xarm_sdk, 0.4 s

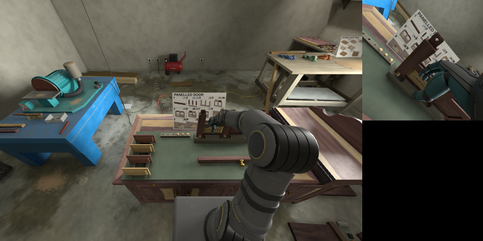R 522 -22 235, -3 1 -100, 100 2 -3, 40, tips 13 13 105, 20 66 105, 5 65 105. Base. Head 0 45. Camera 20 159 806, 71 0 -71, 0 -100 0
arm.set_servo_cartesian([521.9, -22.0, 235.4, -178.4, -0.8, 91.0])
arm.set_gripper_position(422)
arm.move_thumb(13.0, 12.9, 104.6)
arm.move_index(20.3, 65.7, 105.5)
arm.move_middle(5.3, 65.1, 105.2)
base.move(0.0, 0.0, 0.0)
head.move(0.1, 45.0)

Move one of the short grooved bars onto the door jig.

arm.set_servo_cartesian([588.7, -63.0, 230.9, -179.9, 0.1, 90.2])
arm.set_gripper_position(425)
arm.move_thumb(13.1, 12.6, 104.6)
arm.move_index(20.3, 65.9, 105.5)
arm.move_middle(5.1, 65.1, 105.0)
base.move(0.1, 0.0, 0.0)
